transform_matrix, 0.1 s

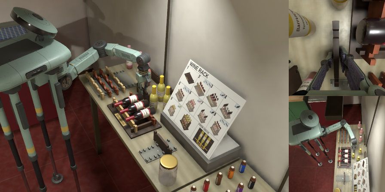R 608 -363 55, 0 0 -100, -93 36 0, 21. Base. Camera -630 -1403 1238, 61 51 -60, 65 -76 1
matrix: -0.363 -0.932 0.001 0.608 -0.932 0.363 -0.005 -0.363 0.004 -0.003 -1.000 0.055; gripper: 0.021
base: 0.000 0.000 0.000

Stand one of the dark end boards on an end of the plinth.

matrix: -0.363 -0.932 0.002 0.609 -0.932 0.363 0.002 -0.363 -0.002 -0.001 -1.000 0.056
